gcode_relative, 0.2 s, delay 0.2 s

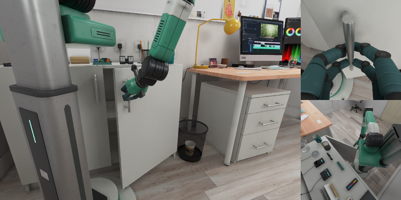R 190 -130 674, 40 73 -56, 88 -48 0, 0, tips 19 -3 146, 18 6 145, -18 9 146, -18 -10 146. Camera -349 -516 852, 86 43 -30, 45 -89 1

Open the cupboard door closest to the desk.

G91 G1 X-4.8 Y-48.1 Z-0.3 A-1.9 B1.1 C0.2 S0.0
